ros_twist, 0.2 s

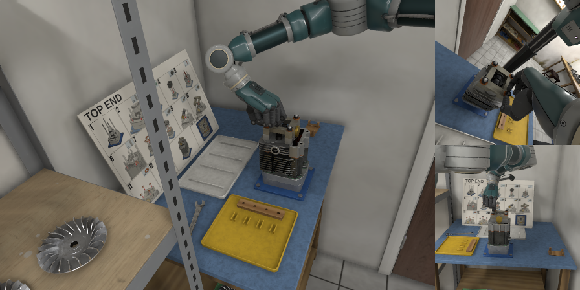R 533 -184 1000, -6 -1 -100, -100 3 6, 5, tips 18 32 107, 18 60 108, 6 43 74, -10 40 66, -22 39 60. Base. Camera 307 493 1443, 41 -72 -57, -90 -43 -10

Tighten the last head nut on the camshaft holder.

twist: {linear: {x: 0.002, y: 0.001, z: 0.001}, angular: {x: -0.01, y: -0.02, z: -0.22}}
gripper: {position: 0.003}
thumb: {thumb_x: 0.000, thumb_y: -0.024, thumb_z: 0.001}
index: {index_x: 0.000, index_y: -0.011, index_z: 0.001}
middle: {middle_x: 0.000, middle_y: 0.000, middle_z: 0.000}
ring: {ring_x: 0.000, ring_y: 0.000, ring_z: 0.000}
little: {little_x: 0.000, little_y: 0.000, little_z: 0.000}
cmd_vel: {linear: {x: 0.000, y: 0.000}, angular: {z: 0.00}}
